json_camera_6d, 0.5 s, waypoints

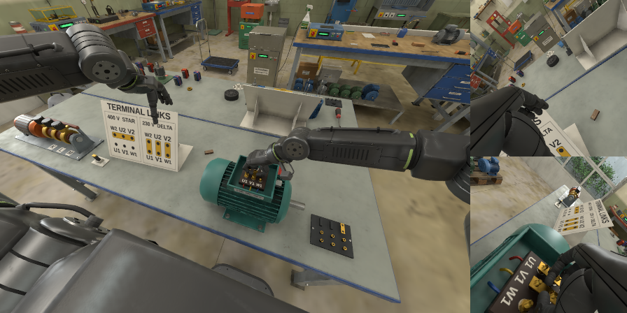R 67 62 548, 0 65 76, -93 -28 23, 4, tips 15 26 91, 17 48 92, 6 37 53, -8 36 47, -18 35 43. L -219 -139 475, 0 64 76, -12 76 -64, 81, tips 13 10 103, 18 -89 104, 3 -90 105, -11 -90 102, -24 -88 86. Base. Camera 678, 0 -64 -77
{"right": {"position": [0.067, 0.062, 0.548], "rotation": [-0.357, 0.712, -0.604, -0.934, -0.276, 0.227], "gripper": 0.004, "thumb": [0.015, 0.026, 0.091], "index": [0.017, 0.048, 0.092], "middle": [0.006, 0.037, 0.053], "ring": [-0.008, 0.036, 0.047], "little": [-0.018, 0.035, 0.043]}, "left": {"position": [-0.219, -0.139, 0.475], "rotation": [0.992, 0.095, -0.080, -0.125, 0.759, -0.639], "gripper": 0.081, "thumb": [0.013, 0.010, 0.103], "index": [0.018, -0.089, 0.104], "middle": [0.003, -0.090, 0.105], "ring": [-0.011, -0.090, 0.102], "little": [-0.024, -0.088, 0.086]}, "base": [0.000, 0.000, 0.000]}

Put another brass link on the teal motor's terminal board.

{"right": {"position": [0.067, 0.063, 0.549], "rotation": [-0.357, 0.712, -0.604, -0.934, -0.276, 0.227], "gripper": 0.008, "thumb": [0.015, 0.023, 0.091], "index": [0.016, 0.051, 0.092], "middle": [0.006, 0.037, 0.053], "ring": [-0.009, 0.036, 0.047], "little": [-0.018, 0.035, 0.043]}, "left": {"position": [-0.219, -0.139, 0.475], "rotation": [0.992, 0.096, -0.080, -0.125, 0.759, -0.639], "gripper": 0.081, "thumb": [0.013, 0.010, 0.103], "index": [0.018, -0.089, 0.104], "middle": [0.003, -0.090, 0.105], "ring": [-0.011, -0.090, 0.102], "little": [-0.024, -0.088, 0.086]}, "base": [0.000, 0.000, 0.000]}
